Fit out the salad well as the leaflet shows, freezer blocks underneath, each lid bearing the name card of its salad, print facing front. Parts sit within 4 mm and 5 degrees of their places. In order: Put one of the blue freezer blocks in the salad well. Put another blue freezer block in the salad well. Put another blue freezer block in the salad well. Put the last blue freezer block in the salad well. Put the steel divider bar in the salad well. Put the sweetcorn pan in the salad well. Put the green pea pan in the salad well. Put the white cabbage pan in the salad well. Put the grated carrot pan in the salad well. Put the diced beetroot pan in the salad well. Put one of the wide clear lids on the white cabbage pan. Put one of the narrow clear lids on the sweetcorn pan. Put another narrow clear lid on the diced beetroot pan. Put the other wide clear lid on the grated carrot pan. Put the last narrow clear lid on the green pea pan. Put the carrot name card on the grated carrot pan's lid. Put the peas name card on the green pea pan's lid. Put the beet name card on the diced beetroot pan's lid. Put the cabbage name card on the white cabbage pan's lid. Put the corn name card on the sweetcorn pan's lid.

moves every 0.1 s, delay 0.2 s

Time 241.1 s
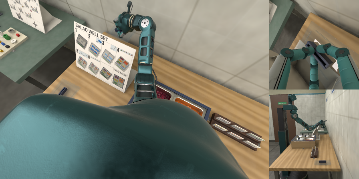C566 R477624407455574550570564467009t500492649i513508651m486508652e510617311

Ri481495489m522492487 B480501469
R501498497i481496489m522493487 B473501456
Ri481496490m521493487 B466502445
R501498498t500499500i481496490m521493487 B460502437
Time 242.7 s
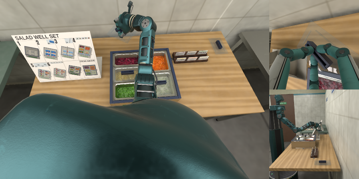C566 R478624407456574550569564466010t500490649i513508650m486508651e511617312

Ri480498490m523493487
R499501502i480498490m523493486
R499501502500499500500i480497490m523493486
Ri480497490m523494486
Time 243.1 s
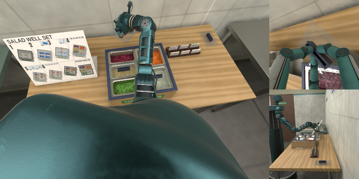C566 R477624407456574550569564466011t500489650i513508650m486508651e511617312

Ri480497490m523494486
Ri480497490m523494486
Ri480497490m523494486
Ri480497490m523494486
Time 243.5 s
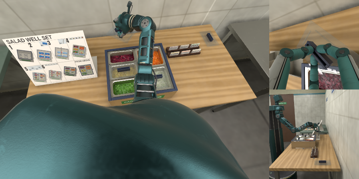C566 R477624407455574550570564467011t500489650i513508650m486508651e510617311

Ri480497490m523494487
Ri480497490m523494487
Ri480497490m523494486
R499501497500498500500i480497490m523494486
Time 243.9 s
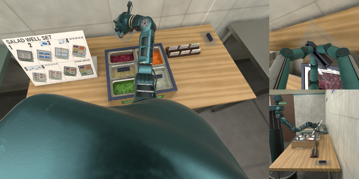C566 R477624407455574550570564467011t500489650i513508650m486508651e510617311

R498503494500495500500i480497490m523494486
R497506489500491500500i480497490m523494486
R496508483500487500500i480497490m523494486
R497511478500484500500i480497490m523494486
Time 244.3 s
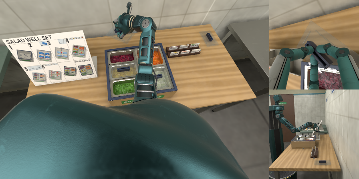C566 R476625406453574548571564470011t500489650i513508650m487508651e511617311

R498512476499482500500i480497490m523494486
R499512475499482500500i480497490m523494486
R500511474499482500500i481497490m523494486
R503512472499481500500i481498490m523494486
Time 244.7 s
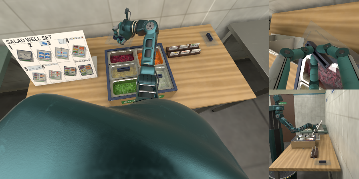C566 R475630397444575536576564487011t500489650i513508650m487508651e513618311

R505511471500481500500t499500500i481498490m523494486
R506510472500482500500t499500500i480497491m523494487
R507510474499484500500t499500500i480497491m523494487
R507508480499488500500t499500500i480497491m523494487
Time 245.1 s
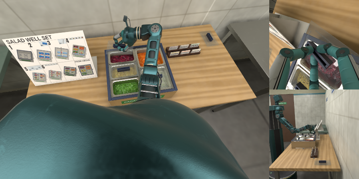C566 R476634385437574521577564507011t500489650i513508650m487508651e515617311

R505506486499491500500t499500500i480497490m523494487
R503503492t499500500i480497490m523494487
R501501497500498500500t499500500i480497490m523494487
R501500499500499500500t499500500i480497490m523494487
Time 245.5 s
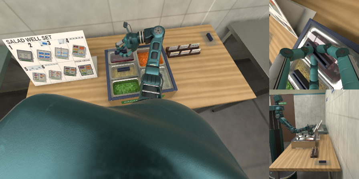C566 R478637377434575510575564518011t500489650i513508650m487508651e517617310

Rt499500500i480497490m523494487
Rt499500500i480497490m523494487
R500500500499500501500t499500500i480497490m523494487
R500501500499499503500t499500500i480497490m523494487
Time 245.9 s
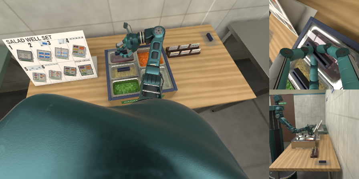C566 R478638376434574509574564519011t500489650i513508650m487508651e518617311

R500503501498499504500t499500500i480497490m523494487
R501504501498498505500t499500500i480497490m523494487
R501504501498498506500t499500500i480497490m523494487
R501504501498498506500t499500500i480497490m523494487
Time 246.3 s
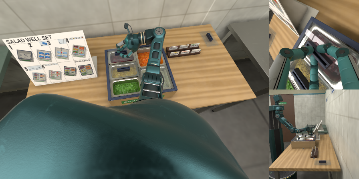C566 R478638377431572506572567519011t500489650i513508650m487508651e518616311

R500503500498498505500t499500500i480497490m523494487
R500503500498498504500t499500500i480497490m523494487
R500504500499499503500t499500500i480497490m523494487
R500506500t499500500i480497490m523494487
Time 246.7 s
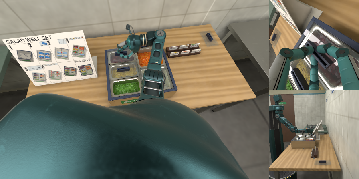C566 R478640377425566502565573519011t500489650i513508650m487508651e519613314

R500507500t499500500i480497490m523494487
R500506500499500500500t499500500i480497490m523494487
R500504500t499500500i480497490m523494487
R500503499499500499500t499500500i480497490m523494487
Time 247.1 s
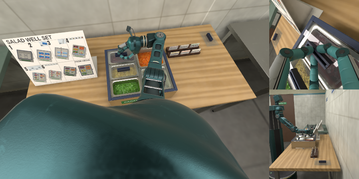C566 R478642377424565501564575519011t500489650i514508650m487508651e520611315

R501503499499500498500t499500500i480497490m522494487
R503502498498500498500t499500500i480497490m522495487
R503503498497500497500i480497490m522495487
R501503500496500497500i479496490m523494487
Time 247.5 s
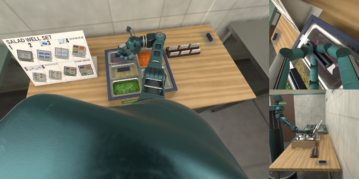C566 R478643377424565500564575518012t500489650i514508651m487507651e520611315

R499500501497500497500i480497490m522495487
R498500501498500498500i480497490m522495487
R498501501i480497490m522495487
Ri480497490m522495487
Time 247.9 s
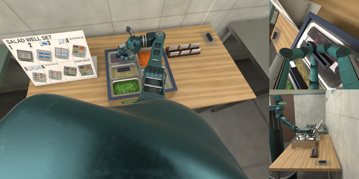C566 R479644376427568497567573514012t500489650i514508651m487507651e520610316

Ri480497490m522495487
Ri480497490m522495487
Ri482495491m521493488
Ri491498496m511497495
Ri500500501m500500501
Rt500499500i501500500m499500500
Rt500498500i501501500m499501500
Rt500497500i502501499m499501499
Rt500496500i503501499m498501499
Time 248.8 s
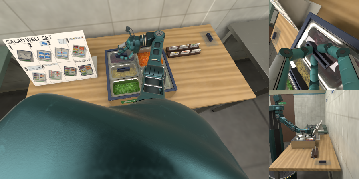C566 R478644377427568497567573514014t500488650i515509651m485508652e519609317

Rt500487502i509505501m492505500
Rt500488502m490506501
Ri505503502m490506502
Rt500496501m491505502
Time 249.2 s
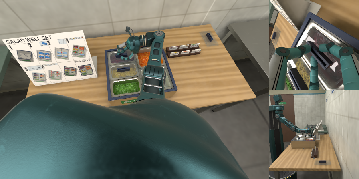C566 R478644377427568497567573514026t500479651i520512651m482510650e519609317

R500495500m491505503
R501485500m491505503
R500470500
R499457500m502499500
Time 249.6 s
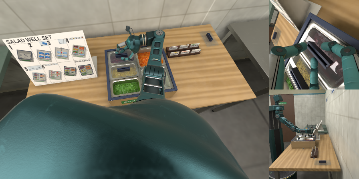C566 R478642377427568497567573514039t500473652i524514652m474515652e519609317

R493449501500499500500m505497499
R484448503500499498500
R471454504500499496500
R459463505500499495500
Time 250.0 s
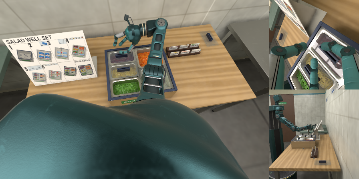C566 R477625377428569497568572514039t500473652i523514652m474515653e519609317

R449474504500499494500
R444482503500499493500
R443490499501500492500
R443496496501500492500
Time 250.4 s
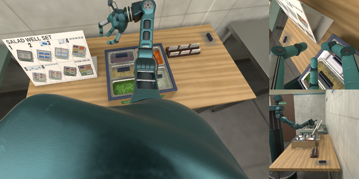C566 R460611379434575495573566515038t500473652i523514652m476514652e510603322

R443500493501499492500
R443502490501499492500
R444504486501499492500
R445504483501500493500
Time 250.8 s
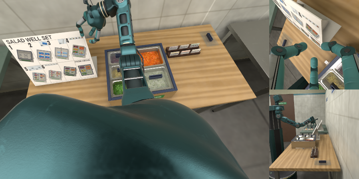C566 R436610377443582495581557517038t500473652i523514652m476514652e495600323

R446503480501500492500
R447504476501499492500
R449504472501499492500
R450504469501499492500
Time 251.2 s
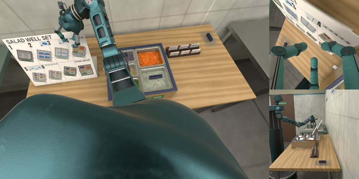C566 R414612370453588496586547518038t500473652i523514652m476514652e480598320

R453504467502499492500
R455504465501499492500
R457504461501499492500
R460504459501499492500
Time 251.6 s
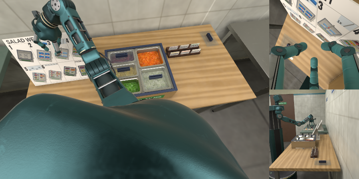C566 R394614357464593496591536520038t500473652i523514652m476514652e465596314

R462504456501499492500
R465504454501500492500
R468504452501499493500
R471505450501499493500
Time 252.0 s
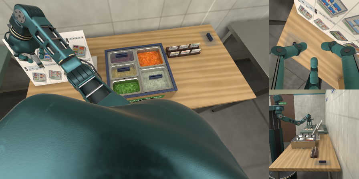C566 R378616340475597497594525521038t500473652i523514652m476514652e452595305

R474507449501499492500
R477510448501499492500
R480515448501499493500
R483519448501499493500
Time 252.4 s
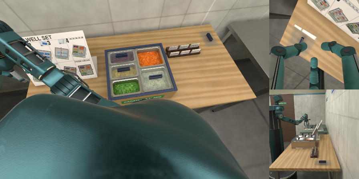C566 R367618320486599498596514523038t500473652i523514652m476514652e442594294

R487526451501499493500
R491533455501500494500
R494542464501500495500
R496548474
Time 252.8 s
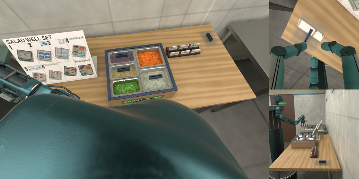C566 R361627299496600499597504524038t500473652i523514652m476514652e436596281

R498551486500499499500
R500550494
R500540500500500500500
R500529500
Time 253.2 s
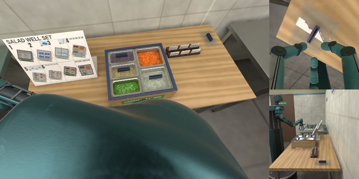C566 R359647290500600500597500525038t500473652i523514652m476514652e437604273

R500516500
hold
hold
hold
